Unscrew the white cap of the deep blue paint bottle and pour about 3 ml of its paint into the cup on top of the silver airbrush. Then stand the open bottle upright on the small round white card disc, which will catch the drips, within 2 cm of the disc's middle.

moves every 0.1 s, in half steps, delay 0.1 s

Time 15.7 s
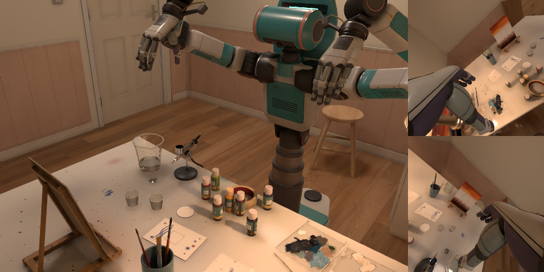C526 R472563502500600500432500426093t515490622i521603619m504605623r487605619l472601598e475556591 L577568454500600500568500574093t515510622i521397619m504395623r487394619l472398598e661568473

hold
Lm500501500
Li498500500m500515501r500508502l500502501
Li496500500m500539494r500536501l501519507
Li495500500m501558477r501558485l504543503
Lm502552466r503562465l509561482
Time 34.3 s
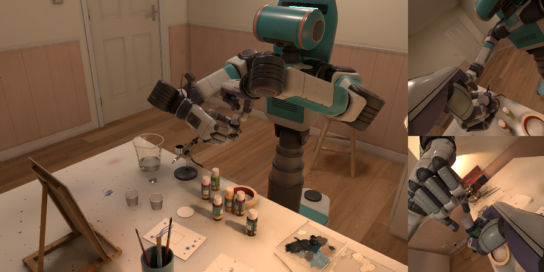C526 R523602476588534534524530408022t516529622i521566623m504567623r488565619l472563607e487610558 L525589472485594531527534410018t515478621i516427623m506463587r491469579l482467570e602582463

R500500502t501522492i500490498m500494498 L502498502498500498500
hold
Rt501517494i499491498m500495498r500498500 L500500502i500501500
Rt500515495i499493499m500496499 L500506502502500498500i500502500
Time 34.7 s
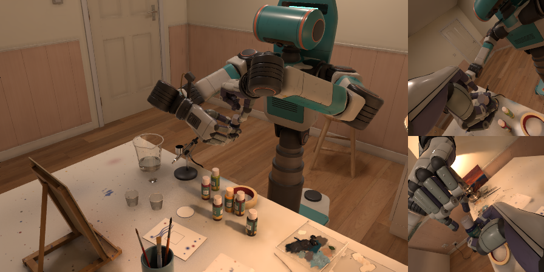C526 R523602476588534534524530408022t516530622i521566623m504567623r488565619l472563607e487610558 L525588472486594530527533409018t515478621i516427623m506463587r491469579l482467570e602581464

L498514502t500495500i500505500m500501499r500500498
L498518500504502498500t500500501i500501500m500501500r500500499
Rt500513496i500493499m500496499 L498514500504502496500t500497501i500502500
Rt500511497i500494499m500497499 L498508502
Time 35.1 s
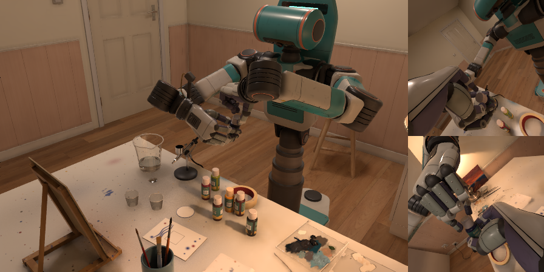C526 R523602476588534534524530408023t515530622i520567623m504567623r487565620l472563607e487610558 L524591472487594532526535410013t515475622i516430623m506464586r491468578l482467570e601583464

Rt500509497i500495499 Lt500498500m500499500
Rt500509497i500496499m500498499
Rt500508497 Lt500498500i500504500
Rt500508498r500499500 Lt500495500i500507499
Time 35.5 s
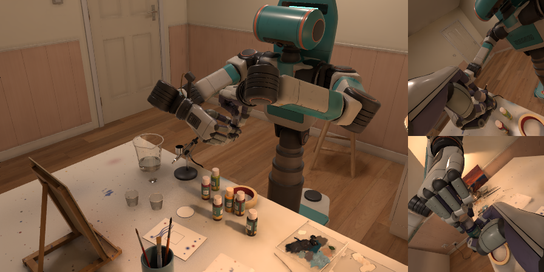C526 R523602476588534534524530408024t515528622i521567623m504567623r487565620l472563607e487610558 L524592472489594533527535410012t515474622i516431623m506464587r491468578l482467570e601584464

Rt501510497i500495499
Rt501514496i500494498m500497499r500498500 Lt499495500
Ri500493498 Lt500499499i500498500
Rt501516495i500492498m501496499r500497499 Lt501492497i501504499m500501499r500501498l501500500
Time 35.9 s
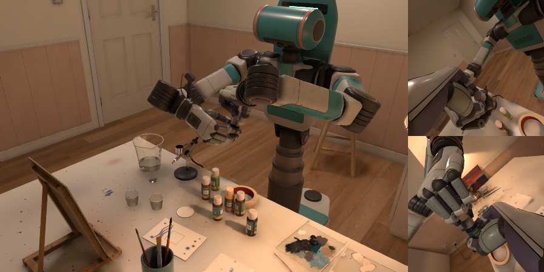C526 R523602476588534534524530408024t516529622i521567623m504567623r487565620l472563607e487610558 L524592472489594533527535410006t515471622i515435622m506463587r491468578l482467570e601584464

Rt502519493i500490498m501495498r500496499 Lt502486495i502512498m500502496r500501496l501501497
Rt502520492m500494498 Lt502483494i502518496l502501496
Rt501521492 L502498502500498500500i502517496m500502496r500501496
R500498500498506502500m500495499 L502498500502484494500t502482494i503519495m500502496r500501496l502501496
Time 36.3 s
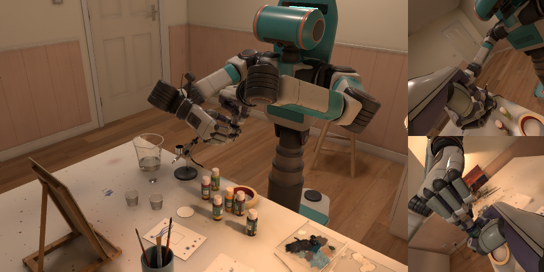C526 R523602476588534534524530408022t516529622i521566623m504566623r487564620l472563607e487610558 L524592472489594533527535410003t515469621i516436622m506465584r491469576l482468567e601584464

R500498502498516506500 L500498500505464488500i503517495m501502496r500501496l501501496e543498490
R500498504498524510500 L500498502507442480500m501501496r500501496
R500498506498530510500 L502498502509426474500t504481493m501501496r500501496l501501496
R502496506495534512500e468508549 L502496500509420472500t506481493m500501496r500501496e586484494
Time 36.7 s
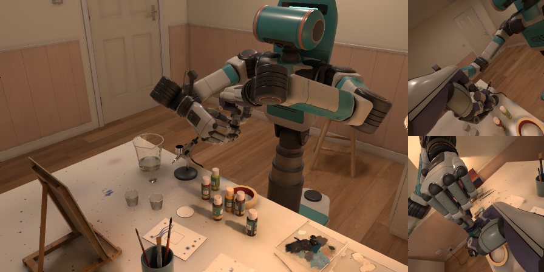C526 R523602476589538524513529405022t516530622i521566623m504567623r487564620l472563607e484612562 L524593472489594533552534422002t513469622i516437622m507467579r491470572l483469562e610583462

R502498506495534512500t501520493 L502498500509420472500m500501496r500501496l501500497
R500498506495534512500 L502498502509418472500m500501496r500501496
R502498504497534512500 L502498500509418472500e560458509
R502496504497534512500t501519493 L502496500509418472500m500500497r500500496l500499499
